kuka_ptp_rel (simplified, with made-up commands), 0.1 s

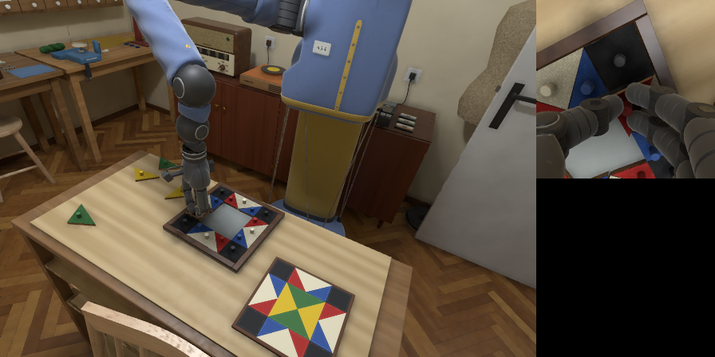R joints 107 33 -125 104 -63 7 -74, 755 -199 61, 0 0 -100, -61 -79 0, 2, tips 0 -14 177, 15 9 177, -15 12 179. Torso joints 687. Base. Camera 1279 177 663, -76 -25 -60, -38 92 9

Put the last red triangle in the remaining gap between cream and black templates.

PTP_REL {A1 0.00, A2 0.05, A3 -0.01, A4 0.00, A5 0.00, A6 -0.01, A7 -0.04}
GRIP(0.0)
